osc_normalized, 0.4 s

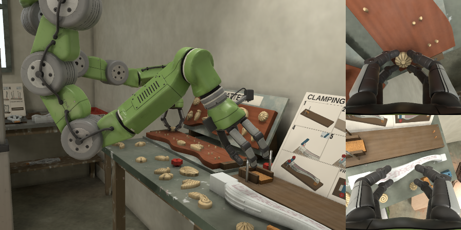R 428 -437 143, 46 -32 -83, -25 -94 22, 50, tips 18 -33 146, 18 33 147, -18 33 147, -18 -33 147. L 638 293 51, 0 0 -100, -84 54 0, 14, tips 19 14 146, 18 -16 146, -18 -17 146, -18 16 146. Base. Camera -114 -1001 371, 49 85 -17, 87 -50 2

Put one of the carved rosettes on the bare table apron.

[0.000, -0.002, -0.001, 0.000, 0.000, 0.000, 0.22, 0.000, 0.000, 0.000, 0.000, 0.000, 0.000, 0.000, 0.000, 0.000, 0.000, 0.000, 0.000, 0.001, -0.001, -0.039, 0.000, 0.000, 0.000, 1.00, -0.001, 0.008, 0.005, 0.000, -0.006, 0.001, 0.000, -0.009, 0.001, 0.000, 0.007, 0.005, 0.000, 0.000, 0.000]
